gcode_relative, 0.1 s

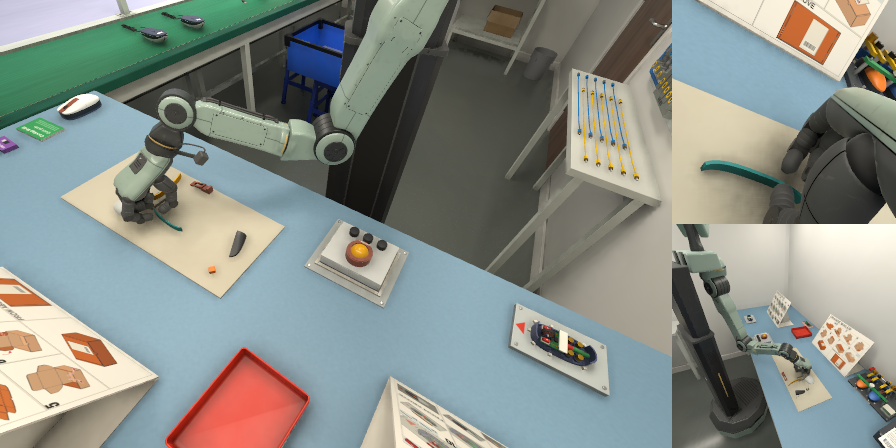R 286 -534 13, 0 0 -100, 70 -71 0, 4, tips 22 39 129, 24 73 130, 8 52 90, -13 48 80. Base. Camera 766 -151 621, -64 6 -76, -4 99 11

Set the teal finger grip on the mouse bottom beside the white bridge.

G91 G1 X0.1 Y-0.1 Z-0.5 A0.0 B0.0 C0.0 S2.5
M100 (thumb) 0.0 1.8 0.0
M100 (index) 0.1 -1.2 -0.1
